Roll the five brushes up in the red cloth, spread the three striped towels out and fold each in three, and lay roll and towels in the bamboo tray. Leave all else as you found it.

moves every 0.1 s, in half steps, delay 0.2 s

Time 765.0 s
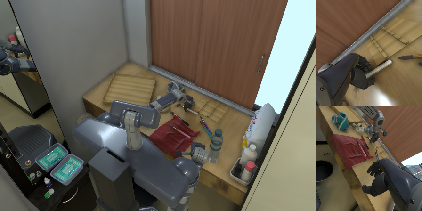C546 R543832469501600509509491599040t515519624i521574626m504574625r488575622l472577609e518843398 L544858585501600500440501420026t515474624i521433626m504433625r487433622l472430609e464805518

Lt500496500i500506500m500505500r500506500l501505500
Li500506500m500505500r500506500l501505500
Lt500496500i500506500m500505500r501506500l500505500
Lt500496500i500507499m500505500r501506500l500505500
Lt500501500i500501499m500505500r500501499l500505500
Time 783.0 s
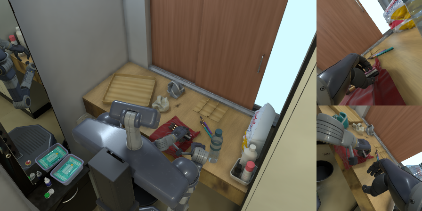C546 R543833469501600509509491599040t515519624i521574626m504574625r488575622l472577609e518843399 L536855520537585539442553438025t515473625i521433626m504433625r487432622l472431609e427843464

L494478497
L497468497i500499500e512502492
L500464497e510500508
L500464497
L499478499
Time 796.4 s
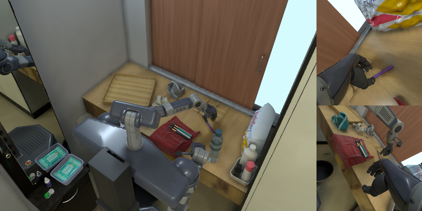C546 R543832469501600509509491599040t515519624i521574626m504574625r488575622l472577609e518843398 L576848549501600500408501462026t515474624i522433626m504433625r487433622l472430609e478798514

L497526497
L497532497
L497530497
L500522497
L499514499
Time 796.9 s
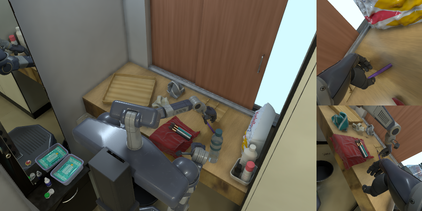C546 R543833469501600509509491599040t515519624i521574626m504574625r488575622l472577609e518843398 L576854549501600500408501462026t515474624i522433626m504433625r487433622l472430609e478800512

L499512499
L496512498
hold
hold
Lt500495500i500506500m500504500r500505500l500504500
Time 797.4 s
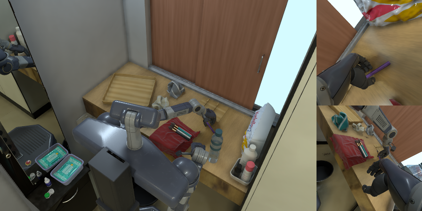C546 R543832469501600509509491599040t515519624i521574626m504574625r488575622l472577609e518843398 L576858549501600500408501462026t515473624i522433626m504433625r487433622l472430609e479801511

Lt500494500m500505500r500506500l500505500
Li499507500m500505500r500506500l500505500
Lt500495500i499507500m500505500r500506500l500505500
Lt500495500i500507500m500505500r500506500l500505500
Lt500495500i500507500m500505500r500506500l500505500
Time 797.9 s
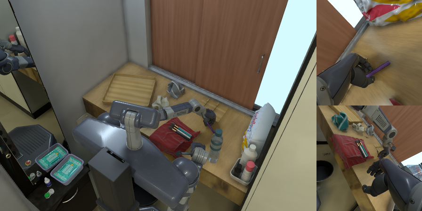C546 R543832469501600509509491599040t515519624i521574626m504574625r488575622l472577609e518843398 L576858549501600500408501462016t515469625i521439626m504438625r487439622l472435609e479801511

L499502499t500494499i500507499m500505500r500506500l501506500
Lt500498499i500502499m500505500r500506500l501506500
Lm500505500l500506500
Lt500496499i500504499m500501500r501502499l500506500
Lt500490498i500506499m500500499r501503499l500505500
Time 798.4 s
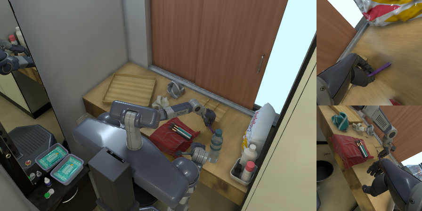C546 R543833469501600509509491599040t515519624i521574626m504574625r488575622l472577609e518843398 L576858549501600500408501462009t515469625i521445626m504445626r487447623l472445609e479801511

Lt501486497i499508498m500501499
Lt501484495i499509497m500502498r500502499
Lm500503498r500503499
hold
Lr501504498
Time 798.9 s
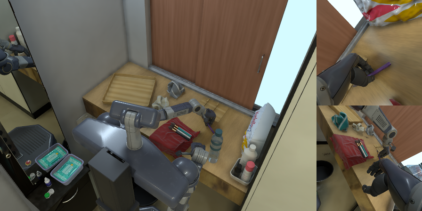C546 R543832469501600509509491599040t515519624i521574626m504574625r488575622l472577609e518843398 L576858549501600500408501462007t515467625i521446626m504445625r487447623l472450609e479801511

hold
hold
L497496497
L497490497
L499486499t501486496m500502500r500502499
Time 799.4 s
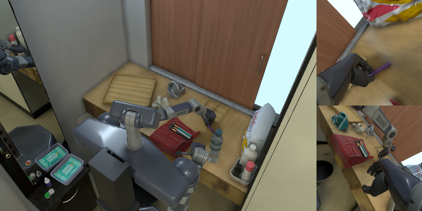C546 R543833469501600509509491599040t515519624i521574626m504574625r488575622l472577609e518843398 L576858549501600500408501462006t515467625i521446627m504445625r487448622l472450609e479801511

L497482500e497490508
L496480498e495490510
L492480497
L488478492502496496500i499510496r500499500
L483474491503494494500
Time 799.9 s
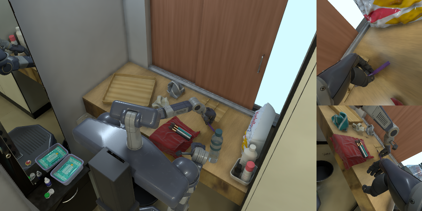C546 R543832469501600509509491599040t515519624i521574626m504574625r488575622l472577609e518843399 L575854549501600500408501462006t515466625i521445627m504445625r487449621l472450609e477800513

L481472491503494494500
L478470490503492494500
L472472487503492494500
L468476486505492493500
L458484484506490492500
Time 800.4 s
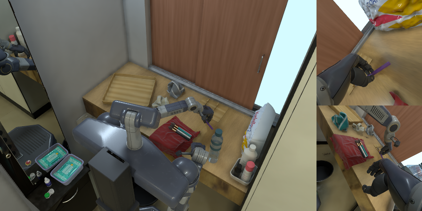C546 R543833469501600509509491599040t515519624i521574626m504574625r488575622l472577609e518843399 L570846547507600504411508455006t515466625i521446626m504445626r487448621l472450609e467805517

L449490479508488490500
L443494476508486490500e437542493
L440498473508486488500e437544484
L438500473508486488500
L438498473508486490500
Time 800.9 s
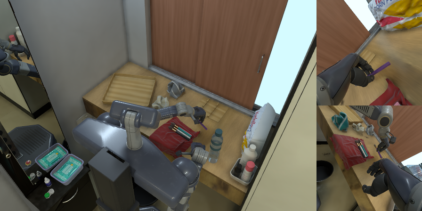C546 R543832469501600509509491599040t515519624i521574626m504574625r488575622l472577609e518843399 L557844542516598512418520446006t515466625i521446626m504445626r487448621l472450609e450816515

L439498474508486490500
L439500474509486489500
L443502476509486489500
L447504478508488490500
L457508482505490493500e464532446
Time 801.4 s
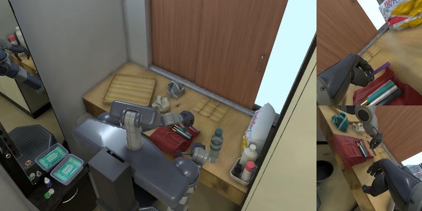C546 R543832469501600509509491599040t515519624i521574626m504574625r488575622l472577609e518843398 L540843535525594523429534438006t515466625i521446626m504445626r487448621l472450609e435830501

L465512486503494494500t503487496m501503498r500501500e473524455
L471514489503496497500e478520455
L474514492501496499500
L476514492503496497500
L478514493503496497500
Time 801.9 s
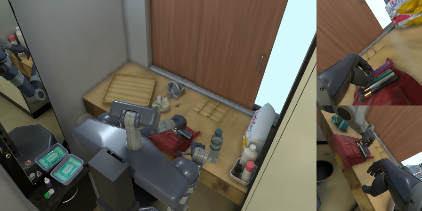C546 R543832469501600509509491599040t515519624i521574626m504574625r488575622l472577609e518843399 L531846532528592528436539434006t515466625i521446626m504445625r487449621l472450609e427838487

L486508494
hold
hold
hold
L500502497501496501500
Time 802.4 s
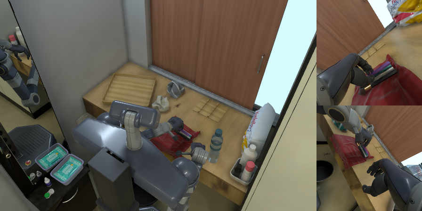C546 R543833469501600509509491599040t515519624i521574626m504574625r488575622l472577609e518843399 L528848531529591529437541434006t515466625i521446626m504446625r487449621l472450609e426840479

L500506497503494503500
L503508497504492504500
L503508497504492504500
L501508499504492504500
L501508499503492503500
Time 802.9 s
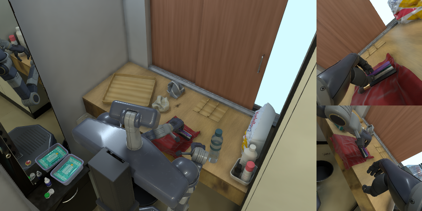C546 R543832469501600509509491599040t515519624i521574626m504574625r488575622l472577609e518843399 L529850531524591533440541431006t515466625i521446626m504446625r487449621l472450609e428840479

L500506497
L499506499
L499508499
L499506499
L499504499
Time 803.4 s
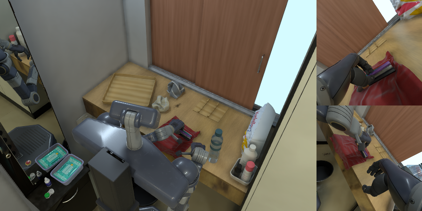C546 R543832469501600509509491599040t515519624i521574626m504574625r488575622l472577609e518843399 L529852531522591535442541430006t515466625i521446626m504446625r487449621l472450609e429841478

Lt501490497i499508497m500501499r500501500
L500500500t500497499i500503499m500501500
L501500501t500501500i500499500m500499500r500499500l500499500
L501498501t500503500i500498500m500498500r500498500l500497500
L500496500t500504500i500497500m500497500r500496500l500496500
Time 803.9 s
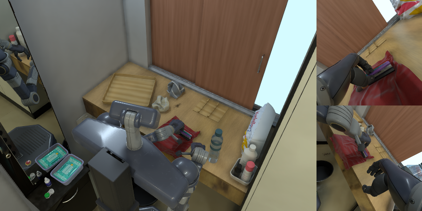C546 R543833469501600509509491599040t515519624i521574626m504574625r488575622l472577609e518843399 L529853532522591535442541430007t515467624i521444627m504445625r487449621l472450609e429840479

L500494500t500505500i500497500m500496500r500495500l500495500
L500492500i500496500m500496500r500495500l500496500
L500480497t500509500i500487499m500489500r500490499l501487500
L497470494t500505500i500489499l500487500
L496466496t500503500i500492499r500490500l500490500
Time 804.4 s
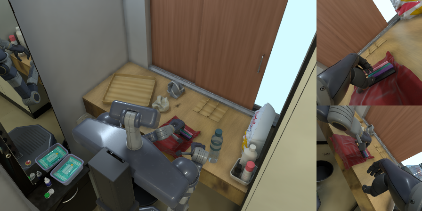C546 R543833469501600509509491599040t515519624i521574626m504574625r488575622l472577609e518843399 L529850532522591535442541430020t515473624i521438626m504438625r487442621l472442609e429840481

L497468497r500492501l500492500
L497478497r500495501
Li500501500l500497500
hold
hold
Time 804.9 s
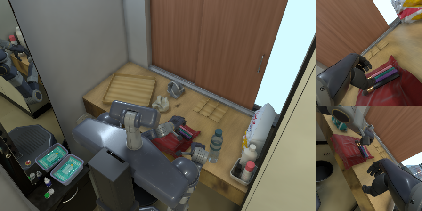C546 R543832469501600509509491599040t515519624i521574626m504574625r488575622l472577609e518843399 L529844531522591535441541430031t515476624i521430625m504431625r487430622l473428609e430839484

hold
L489494524497508497500t500507500i500492500m500492500r500492500l500492500e482494510
L478488547493516493500e465490518
L470484557492518491500e459486523
L470484554492518491500e459480532
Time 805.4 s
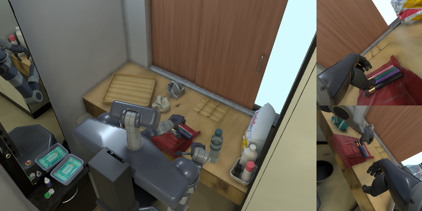C546 R543833469501600509509491599040t515519624i521574626m504574625r488575622l472577609e518843399 L527843536526591531438540432040t515481625i521425625m504425625r487425622l472422610e426838486

L472486552492518491500
L473490551492518491500t500503500i500498500m500497500r500498500l500497500
L476494548495516491500
L479500543497514494500r500498500
L481504542497514497500
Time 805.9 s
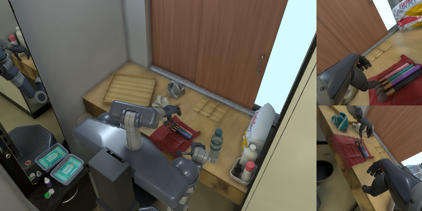C546 R543832469501600509509491599040t515519624i521574626m504574625r488575622l472577609e518843399 L520840549537591520431541440047t515484624i521422625m504422625r487422622l472419610e417832493

L482504540497514497500
L483506537497514494500
L481506536497512494500e474458534
L489502524499508499500
hold
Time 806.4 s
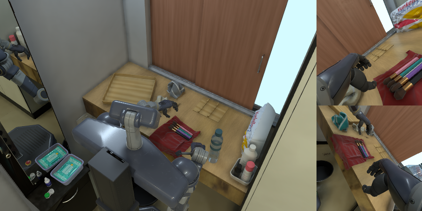C546 R543832469501600509509491599040t515519624i521574626m504574625r488575622l472577609e518843399 L515842562543590512425543449050t515485624i521421625m504420625r487420622l472418610e407820505

hold
hold
hold
hold
hold
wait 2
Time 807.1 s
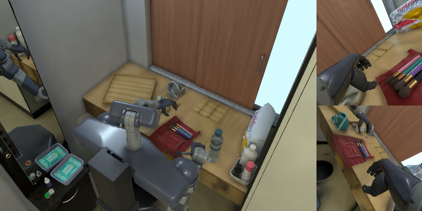C546 R543832469501600509509491599040t515519624i521574626m504574625r488575622l472577609e518843399 L515842563543590511424543450050t515485624i521421625m504420625r487420622l472418610e406819506

R498502521499508501500t500503500i500498500r500497500l500497500 L504500496498500504500t500494500i500505500m500508500r500505500l500507500
R495506545496518501500t500510499i500494499m500498500 L509502498497498511500m500510500l500510500
R493508555494520503500t500503500i500497500m500499500e491494546 L508504500496498514500i500505500m500505500r500505500
R495508554496520501500t501510498i500494499m500496500 L508504500496498514500t500495500i500505500m500504500r500505500
R493506552496520501500t500497500i500501500m500498500 L508504500496498514500t500496500i500505500r500505500
R495506551494520500500 L509504498496498514500t500500499i500501500m499500500
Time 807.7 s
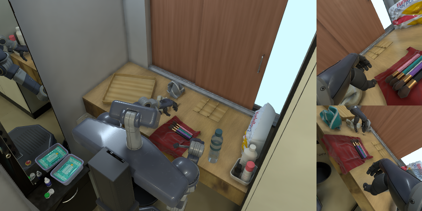C546 R542834479500600505521495598032t515525624i521570625m504573625r488572622l472574609e517843405 L516843563535593509422535448038t515480625i521427625m504428625r487426622l472427610e408817509

R497506551494520500500 L509502498496496514500t500495499i500503500m500502500
R500508551497520500500 L508504500495496513500t500498500i500501500m500501500
R506508551500516500500 L508504500498498513500t500496500i500503500
R512508552501512499500 L510504499498498513500t501493499i500504499m500502499
R519506550501510499500 L510504499496498514500t500501500i500499500m499500500
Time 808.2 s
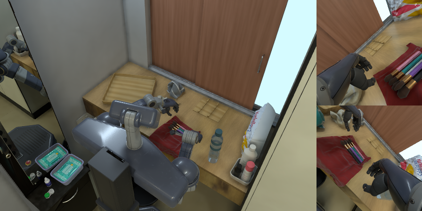C546 R541837495500600500540500592034t515523624i521571625m504571625r488572622l472574609e514839419 L518845563522597506419522445029t515475624i521431625m504431625r487430622l472428610e415812516

R520506549504510499500 L510504499496498514500m500499500
R522506551504510499500 L510504499496498514500m500499501
R522508551504510499500 L509504498496498514500
R522508551504510499500 L507504499496498514500
R520510549503510497500 L507504499497498511500
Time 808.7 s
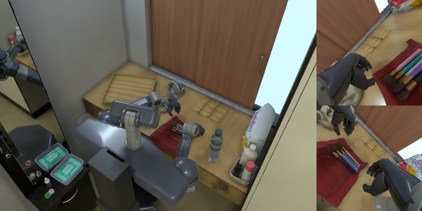C546 R546839509501600502548498588034t515523624i521571625m504571625r488572622l472574609e514837427 L520847564510599503418510443030t515475624i521431625m504430625r487430622l472428610e420809520

R520512546503508497500 L506504497498498507500
R519514545 L503506497500500503500
R519516545504504499500 L500508497
R520518543504506499500 L500508497
R519518539503506497500 L500506497
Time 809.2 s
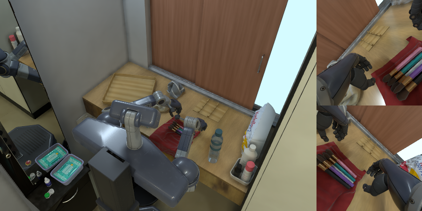C546 R553843524502600504554496584034t515522624i521571625m504571625r488572622l472574609e515831436 L521849564502600501419503442030t515476624i521431625m504431626r487430622l472428610e425806523

R517518533 L500506497
R513520526503502500500 L500508497
R510520518 L500508497
R508520509e497496506 L500506497
R507518505 L500506497
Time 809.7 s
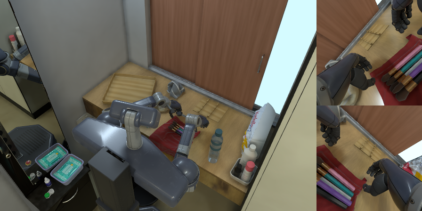C546 R557848533503600505557494582034t515522624i521571625m504571625r488572622l472574609e517829440 L521852564503600501419503442030t515476624i521431625m504431626r487430622l472428610e425807522

R501512501 L500504497
hold
hold
hold
hold
R500506497 L499504496t500497500i500503500m500503499r500503500l500503500
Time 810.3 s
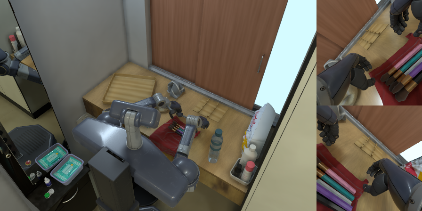C546 R558852535503600505557494582034t515522624i521571625m504571625r488572622l472574609e516829441 L521853564503600501419503442030t515476624i521431625m504431626r487430622l472428610e425808522

R500516497 L499512496t500496499m500502499e497500500
R500520497 L499516496t500498500m500503500
R500518497 L497512497501500499500t500495499i500503499m500501500
R500514497499500501500 L497510497t501488497i499506498m500503499
R501510499 L499508496500500500500t500499500i500501500m500501500
R501506499496500501500 L500508497t501496499i500503499m500502499
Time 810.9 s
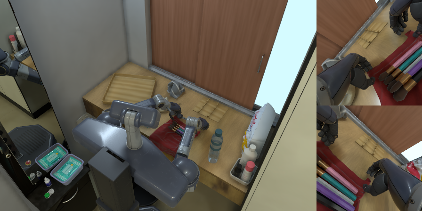C546 R557856534503600505557494582034t515522624i521571625m504571625r488572622l472574609e516830440 L521856564503600501419503442022t515471623i521435625m504434625r487433622l472431610e424809521

R501506499 L500508497t499507502i500496501m500499501
R501504499499500501500 L500504497i500497501
R502502496t500503500i500498500m500498500r500498500l500497500
R499502493t500504500m500499500r500495500l500494500 Lt500505501
R498502491t500502500i500498500m500497500r500496500l500497500
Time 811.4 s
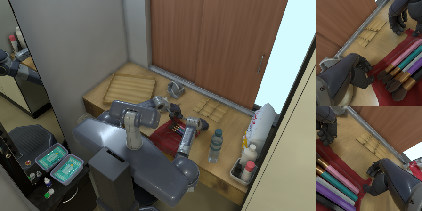C546 R558858535502600502557497582034t515522624i521571625m504571625r488572622l472574609e517829441 L521858563503600501419503442019t515469623i521435625m504434625r487433622l472431610e424810520

R496502493501500499500t500503500i500497500m500496500r500497500l500497500 Lt500505501
R496502493t500503500i500498500m500499500r500497500l500497500 Lt500501501i500503500m500502500r500503500l500503500
R496502493t500501500i500498500m500498500r500497500 L499500496t500495499i500504499m500502499r500507500l500507500
R496502493501500499500t500502500i500496500m500495500r500495500l500495500 L496500496t501486496i500508497m500504498
R496502493t500502501m500495500 L495500494t502480494i499511497m500506498r500505500l500505500
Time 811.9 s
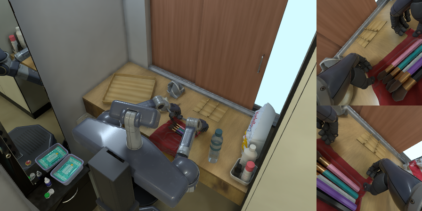C546 R557858533502600503557496582025t515528624i521567625m504567625r488566622l472568609e516830439 L521858563503600501419503442021t515471624i521435626m504435625r487434622l472432610e424810521

R495500491501500499500i500496500m500495500r500494500l500495500 L495500494501500499500
R496502490503500500500t500502501i500496500m500495500r500494500l500495500 L496498493l500502500
R496502490503500500500t500503500i500496500m500495500r500494500l500495500 L496496493501500499500t501494498i500505499m500503500r500503500l500503500
R495502491501500499500t500503500i500496500m500495500r500494500l501494500 L495498494m500503500l500503500
R496502493t499503500i500496500m500495500r500494500l501494500 L496500496t501494498i500506498m500503500r500503500l500503500
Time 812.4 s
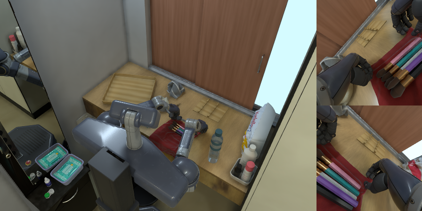C546 R556858532503600505557495582013t516533624i521562625m504560625r488558622l472561609e516831437 L519858562503600502419504442000t516454620i520444623m504441623r487441622l472439610e422811519

R497502494i500495500m500495500r500494500l500494500 L496500496t499510505i501498502m500499502r500503500l500504500
R497502494t500502501i500495500m500495500r500494499l500495500 Lt499508505i501500502m500501502r500505500l500506500
Rt500502501i500495500m500495500r500495499l500495500 L499498496t499505504m500502502r500505500l501506500
Rt500503501i500495500m500495500l500496500 Lt499499501i500504500m500504500r500506500l501506500
Rt500504500i500495500m500494500 Lt500497501i500506500m500505500r500506500l501505499
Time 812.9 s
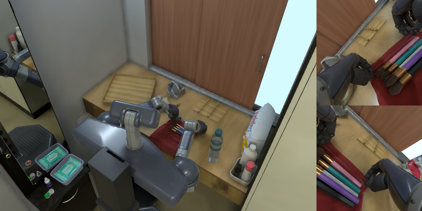C546 R555858531503600505557494582002t515538624i521556625m504553625r488550622l472553609e515832436 L518858562504600502419504442001t516459623i521443625m504443625r487445622l472444610e421811519

Rt500505500i500494499 Lt500496500i500506500m500505500
Rt500507499 Lt500495500i500506499m500505500
Rt500506499i500497499 Lt500495499
Rt501512496i499493497m501495497 Lt501490496i499508497m500502498
Rt502519492i499488496m501493496 Lt502481492i498512495m500504497
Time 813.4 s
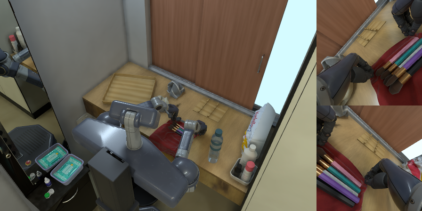C546 R555858531503600505557494582000t515540626i521551626m503549627r488547621l472549609e515832436 L518858562504600502419504442000t515458625i522448626m504450626r487453622l473451609e421811519

Rt502525489i499486494m501491495 Lt502476490i498514494m501505497
hold
Rm502493496 Lt503479491
R500502497501500499500t501517492i495492496
R500500497
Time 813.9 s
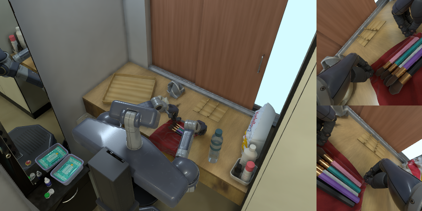C546 R555858531503600505557494582000t516550622i525546624m503546625r488547621l472549609e515832436 L518858562504600502419504442000t514454624i523449626m504450625r487453622l473451609e421811519

hold
Rt501513494i495488495
hold
hold
hold
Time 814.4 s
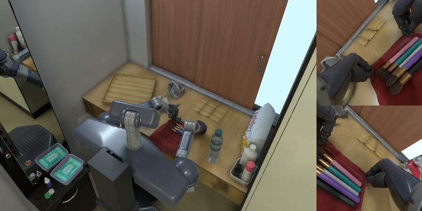C546 R555858531504600506557493582000t516551622i523550626m504548626r488547621l472549609e515832435 L518858562504600502419504442000t514454624i523449626m505450625r487453622l473451609e421811519

hold
hold
hold
hold
hold
hold
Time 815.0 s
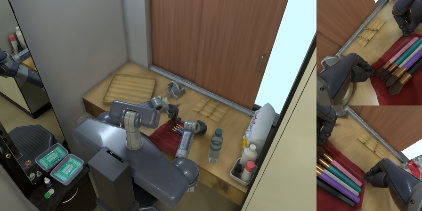C546 R555858531504600506557493582000t516551622i523550626m504548626r488547621l472549609e515832435 L518858562504600502419504442000t514454624i523449626m505450625r487453622l473451609e421811519

hold
hold
hold
hold
hold
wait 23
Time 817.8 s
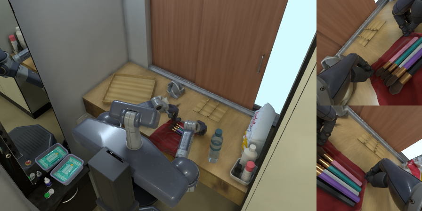C546 R555858531504600506557493582000t516552622i523550626m504548626r488547621l472549609e515832435 L518858562504600502419504442000t514454624i523449626m505450625r487453622l473451609e421811519

hold
hold
hold
hold
hold
